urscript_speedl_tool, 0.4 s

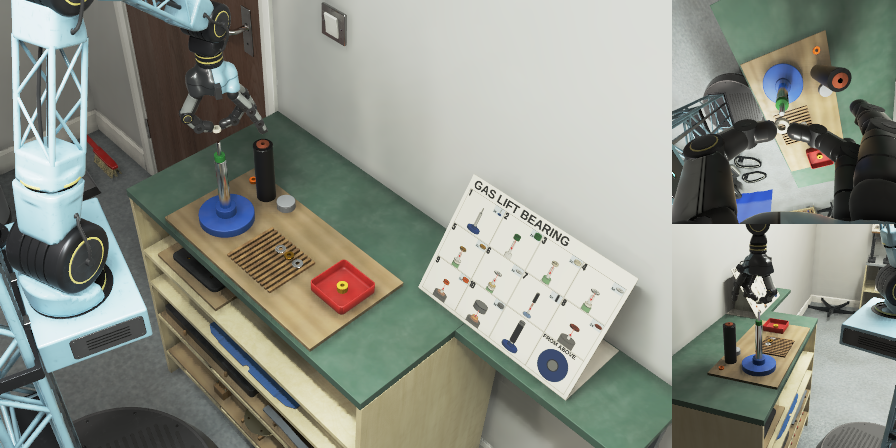R -268 1172 1535, 0 100 0, 94 0 34, 12, tips 0 -21 158, 30 94 176, 0 14 160, -30 97 176. Camera 2269, 0 69 72, 100 0 0

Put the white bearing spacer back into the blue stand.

speedl(in_tool([-0.001, -0.002, 0.049, 0.00, 0.00, 0.00]), a=5)
rq_move(255)
set_thumb([0.000, 0.000, 0.000])
set_index([0.000, 0.000, 0.000])
set_middle([0.000, 0.000, 0.000])
set_ring([0.000, 0.000, 0.000])
